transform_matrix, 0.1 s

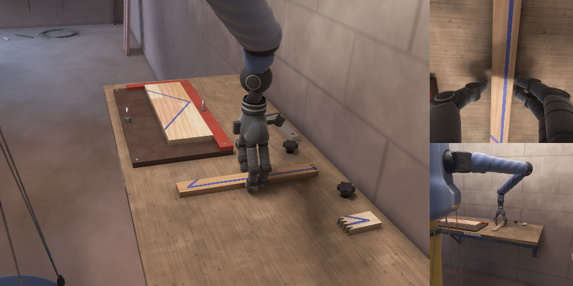R 724 -386 848, -1 -1 -100, -16 -99 1, 57, tips 0 -41 177, 15 39 178, -15 39 178. Base. Camera 203 -1236 1475, 39 79 -48, 90 -43 2
matrix: 0.987 -0.163 -0.007 0.724 -0.163 -0.987 -0.008 -0.386 -0.006 0.009 -1.000 0.848; gripper: 0.057; thumb: 0.000 -0.041 0.177; index: 0.015 0.039 0.178; middle: -0.015 0.039 0.178
base: 0.000 0.000 0.000

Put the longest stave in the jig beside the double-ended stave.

matrix: 0.987 -0.162 -0.002 0.725 -0.162 -0.987 -0.008 -0.386 -0.001 0.008 -1.000 0.842; thumb: 0.000 -0.040 0.177
